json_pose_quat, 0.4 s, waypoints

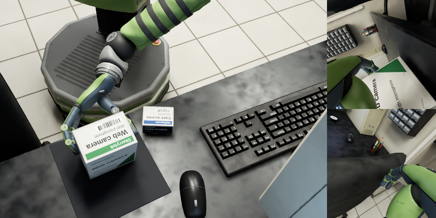R 721 13 249, 0 0 -100, 100 0 0, 118, tips 15 -28 141, 23 110 144, 6 110 144. L 659 510 93, 64 74 -20, -76 65 -3, 118, tips 15 28 140, 23 -109 144, 5 -108 145. Camera 974 815 820, -51 -26 -82, -48 88 2
{"right": {"position": [0.721, 0.013, 0.249], "rotation": [0.000, 0.707, 0.707, -0.001], "gripper": 0.118, "thumb": [0.015, -0.028, 0.141], "index": [0.023, 0.110, 0.144], "middle": [0.006, 0.110, 0.144]}, "left": {"position": [0.659, 0.510, 0.093], "rotation": [0.579, -0.332, 0.699, 0.256], "gripper": 0.118, "thumb": [0.015, 0.028, 0.140], "index": [0.023, -0.109, 0.144], "middle": [0.005, -0.108, 0.145]}}

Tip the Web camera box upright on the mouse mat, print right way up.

{"right": {"rotation": [0.000, 0.707, 0.707, 0.000]}, "left": {"position": [0.648, 0.494, 0.076], "rotation": [0.591, -0.322, 0.689, 0.268], "gripper": 0.107, "thumb": [0.014, 0.024, 0.142], "index": [0.022, -0.096, 0.146], "middle": [0.006, -0.096, 0.145]}}
